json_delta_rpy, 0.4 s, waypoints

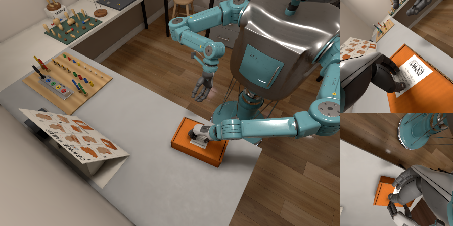R 510 -83 185, 86 10 -49, -50 21 -84, 24, tips 15 27 124, 21 66 126, 4 66 125. L 607 55 89, 0 0 -100, -39 92 0, 35, tips 15 -22 124, 21 -72 125, 4 -72 125. Base. Camera 918 262 853, -32 -45 -83, -77 64 -5

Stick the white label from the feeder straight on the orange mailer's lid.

{"right": {"position": {"x": -10.2, "y": -19.3, "z": 0.4}, "rotation": {"roll": 7.5, "pitch": 5.5, "yaw": -15.0}, "thumb": {"thumb_x": 0.0, "thumb_y": -0.2, "thumb_z": 0.0}, "index": {"index_x": 0.0, "index_y": 0.1, "index_z": -0.2}, "middle": {"middle_x": 0.1, "middle_y": 0.2, "middle_z": 0.2}}, "left": {"position": {"x": -14.7, "y": -6.0, "z": 15.0}, "rotation": {"roll": -0.2, "pitch": -0.1, "yaw": 0.0}, "grip": 0.37, "thumb": {"thumb_x": 0.0, "thumb_y": 1.0, "thumb_z": 0.0}, "index": {"index_x": 0.0, "index_y": -0.1, "index_z": 1.0}, "middle": {"middle_x": 0.0, "middle_y": -0.2, "middle_z": 0.1}}}
